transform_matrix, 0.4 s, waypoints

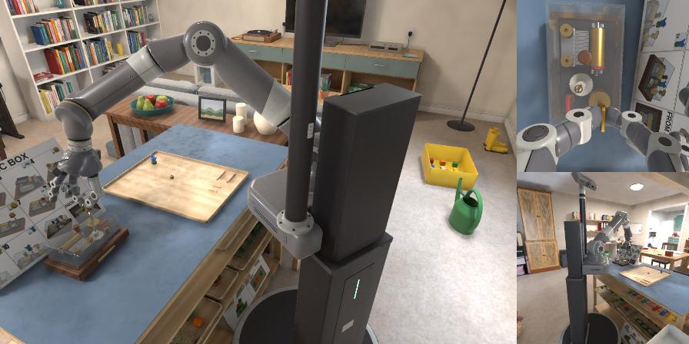R 420 578 946, -5 19 -98, 81 58 7, 0, tips 0 -12 175, 30 96 176, 0 10 178, -30 96 176. Base. Camera -539 561 1566, 72 -45 -54, -53 -85 0
matrix: -0.583 0.811 -0.051 0.420 0.792 0.581 0.187 0.578 0.181 0.069 -0.981 0.946; gripper: 0.000; thumb: 0.000 -0.012 0.175; index: 0.030 0.096 0.176; middle: 0.000 0.010 0.178; ring: -0.030 0.096 0.176
base: 0.000 0.000 0.000

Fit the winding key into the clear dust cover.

matrix: -0.582 0.811 -0.051 0.420 0.792 0.580 0.187 0.578 0.182 0.069 -0.981 0.938; thumb: 0.000 -0.005 0.172; index: 0.030 0.095 0.176; middle: 0.000 -0.003 0.172; ring: -0.030 0.095 0.176
